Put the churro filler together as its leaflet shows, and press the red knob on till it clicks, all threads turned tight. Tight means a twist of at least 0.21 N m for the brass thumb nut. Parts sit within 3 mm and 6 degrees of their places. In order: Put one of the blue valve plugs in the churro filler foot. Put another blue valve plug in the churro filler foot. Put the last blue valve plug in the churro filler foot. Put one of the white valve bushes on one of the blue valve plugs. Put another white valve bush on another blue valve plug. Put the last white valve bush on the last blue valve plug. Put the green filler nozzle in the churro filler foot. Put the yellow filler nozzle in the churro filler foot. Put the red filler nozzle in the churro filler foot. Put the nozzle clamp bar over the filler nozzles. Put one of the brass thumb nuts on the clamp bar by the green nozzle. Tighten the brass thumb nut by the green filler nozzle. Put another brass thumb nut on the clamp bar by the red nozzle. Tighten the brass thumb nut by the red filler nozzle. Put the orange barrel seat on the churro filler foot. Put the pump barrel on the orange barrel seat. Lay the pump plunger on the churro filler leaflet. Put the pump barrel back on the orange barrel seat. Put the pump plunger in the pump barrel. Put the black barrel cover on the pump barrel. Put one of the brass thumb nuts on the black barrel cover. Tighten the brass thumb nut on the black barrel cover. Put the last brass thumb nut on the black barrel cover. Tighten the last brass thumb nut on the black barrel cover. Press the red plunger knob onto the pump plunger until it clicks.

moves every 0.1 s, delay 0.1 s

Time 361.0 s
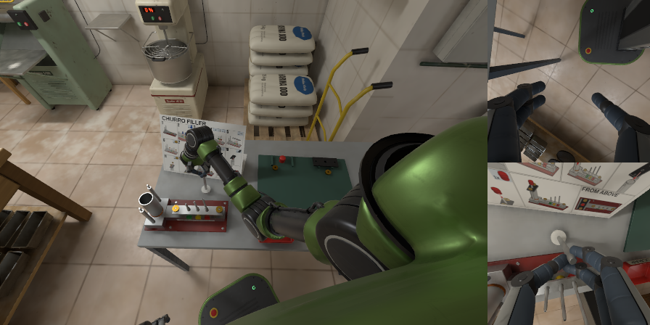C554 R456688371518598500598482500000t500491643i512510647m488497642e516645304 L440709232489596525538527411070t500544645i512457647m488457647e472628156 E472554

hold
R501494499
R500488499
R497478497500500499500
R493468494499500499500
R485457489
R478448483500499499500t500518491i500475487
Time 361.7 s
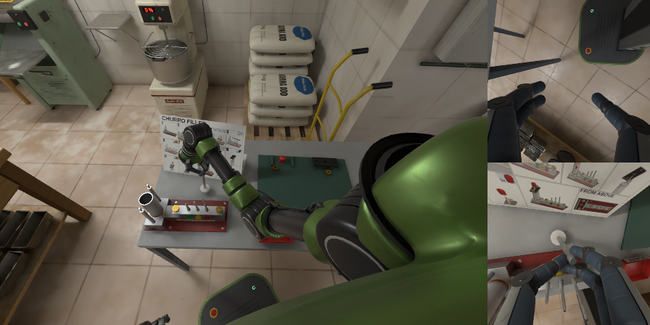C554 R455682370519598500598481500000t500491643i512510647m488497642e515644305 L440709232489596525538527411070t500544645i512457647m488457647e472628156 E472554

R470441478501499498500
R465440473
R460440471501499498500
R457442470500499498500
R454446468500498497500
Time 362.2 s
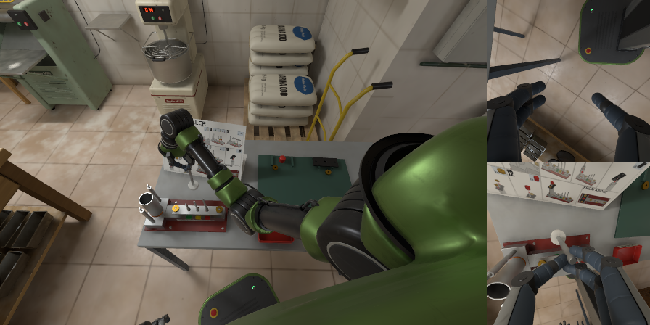C554 R444661363521598501598479501000t500491643i512510647m488497641e505639307 L440709232489596525538527411070t500544645i512457647m488457647e472628156 E472554

R451450467500498497500
R447457465500498496500
R444463463
R443473464500499497500
R446483466500499498500
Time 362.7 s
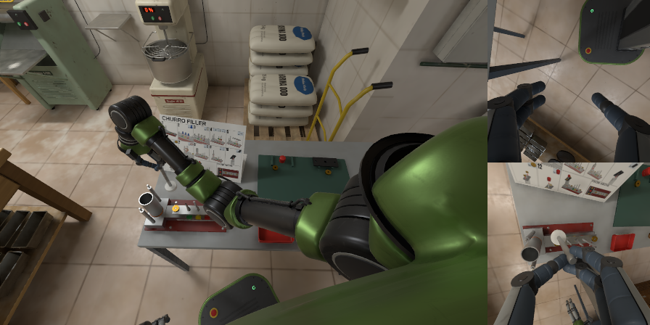C554 R424643350525597501597475503000t500491643i512510647m488497641e488628308 L440709232489596525538527411070t500544645i512457647m488457647e472628156 E472554

R452491470501498500500t500518491i500474486
R461497475502498503500
R473502482503499504500
R484507489502499504500
R493506494
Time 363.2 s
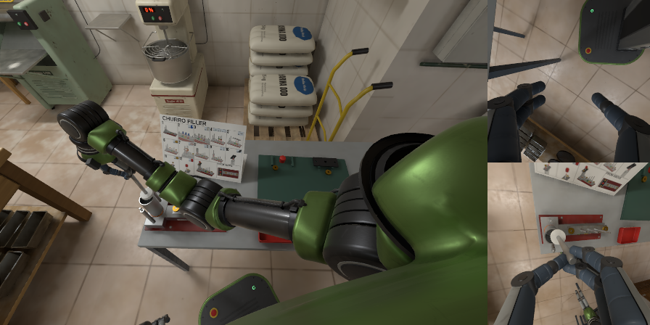C554 R406639340525597503597475505000t500491643i512510647m488497641e478619303 L440709232489596525538527411070t500544645i512457647m488457647e472628156 E472554

R498504497501500502500
hold
hold
hold
hold
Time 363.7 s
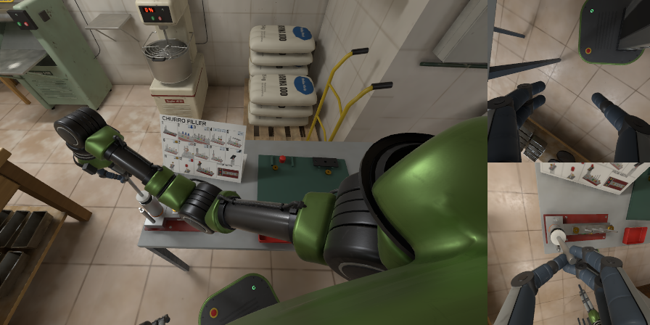C554 R403641338523597505597477505000t500491643i512510647m488497641e477620302 L440709232490596525538527411070t500544645i512457647m488457647e472628156 E472554

R502503501
R503507502
R503509502
R503507501
R502504500t500517492i500473485
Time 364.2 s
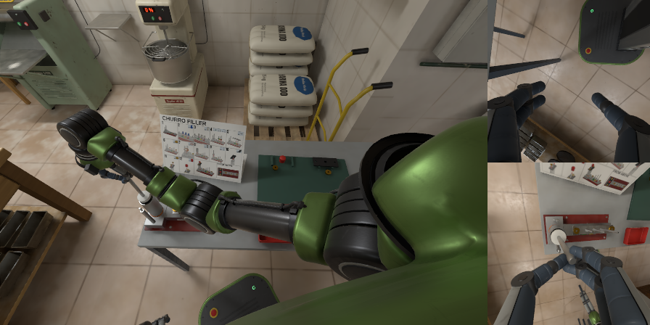C554 R404643339523597505597477505000t500491643i512510647m488497641e478621302 L440709232489596525538527411070t500544645i512457647m488457647e472628156 E472554

hold
hold
hold
R502500499
R502501499
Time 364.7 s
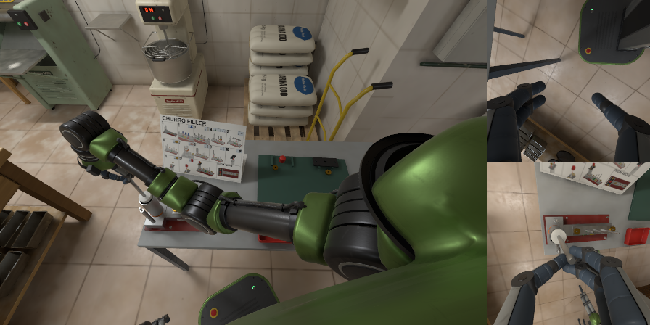C554 R404644339523597505597477505000t500491644i512509647m488497641e479621302 L440709232489596525538527411070t500544645i512457647m488457647e472628156 E472554

R502502499
R502503499
R502504499
R502504499
R502504499
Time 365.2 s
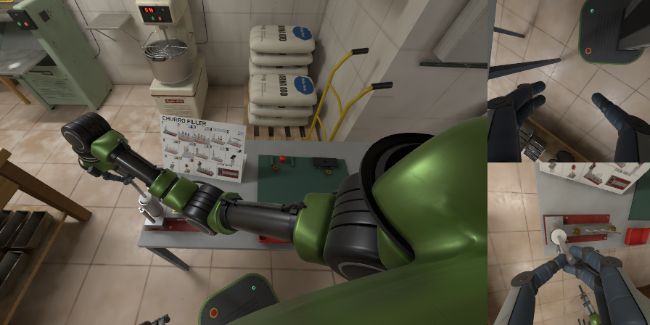C554 R404645339523597505597477505000t500491644i512509647m488497641e479622302 L440709232489596525538527411070t500544645i512457647m488457647e472628156 E472554

R502504500
hold
R502503500
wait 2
R502503499
R502504499i500473484m500493496
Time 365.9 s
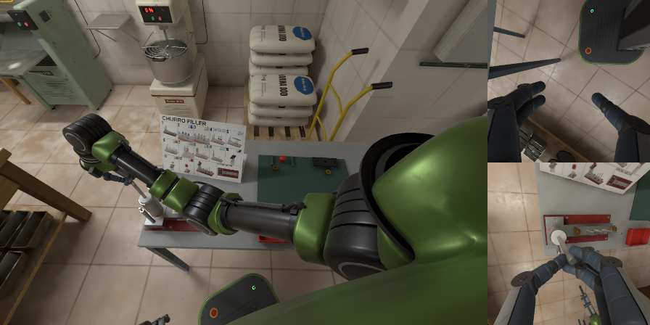C554 R404646339523597505597477505000t500491644i512509647m488497641e479622302 L440709232489596525538527411070t500544645i512457647m488457647e472628157 E472554

R502506499
R502506500
R502506500
hold
hold
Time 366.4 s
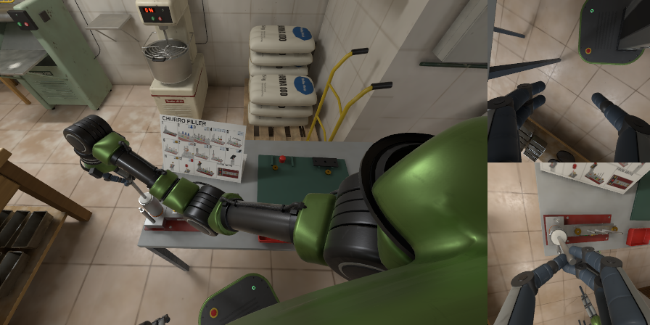C554 R403647339522597505597477504000t500491644i512509646m488497641e479622302 L440709232489596525538527411070t500544645i512457647m488457647e472628157 E472554

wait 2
R503507500
R503510500
R503514499
R502515499
R502516500
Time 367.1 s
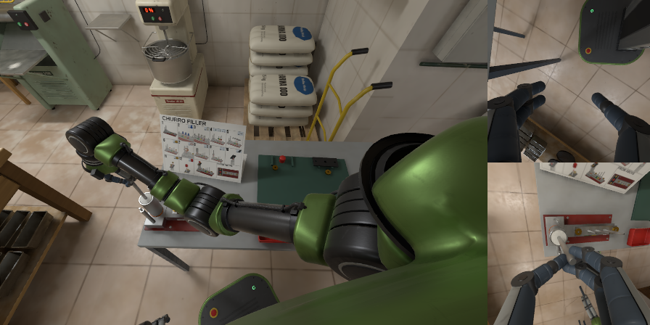C554 R403649339523597505597477505000t500491643i512509646m488497641e480623301 L440709232489596525538527411070t500544645i512457647m488457647e472628157 E472554

R502516500
R502516500
R502515500t500516493i500472484
R502512499
R503509499
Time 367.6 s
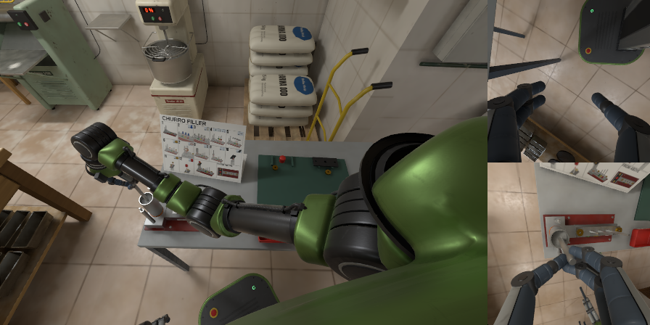C554 R403654339522597505597477505000t500491644i512509646m488497641e480624301 L440709232489596525538527411070t500544645i512457647m488457647e472628157 E472554

hold
hold
hold
hold
R502510500
R502517500
